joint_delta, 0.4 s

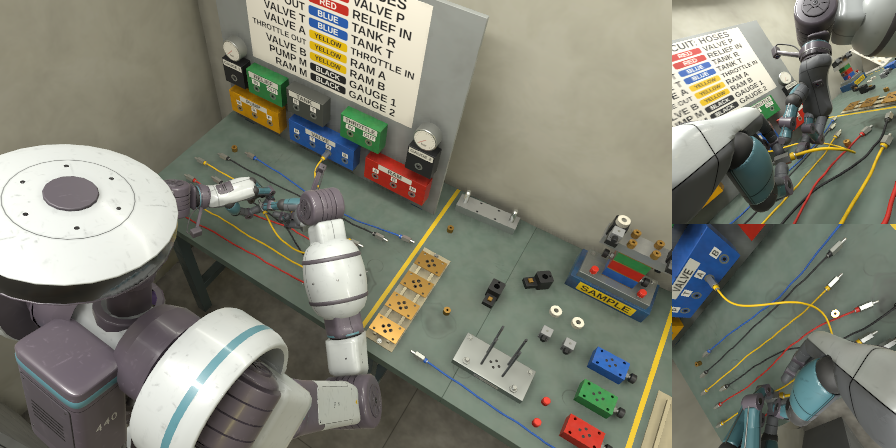R joints 45 13 -35 115 48 -94 122, 570 146 939, -16 92 -36, 36 -28 -89, 16, tips 22 33 153, 23 83 155, 9 54 93. L joints 34 70 -45 132 -3 -27 64, 574 187 923, 46 -27 -85, -73 42 -53, 1, tips 24 -45 132, 27 -76 135, 9 -56 78. Torso joints 499. Base. Camera -71 -464 2067, 50 32 -80, 56 -83 2

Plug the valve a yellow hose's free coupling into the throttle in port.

R469492541467579540455500t500500500i500500500m500500500 L500500500500500500500499t501493497i501508496m500500500 B500500500
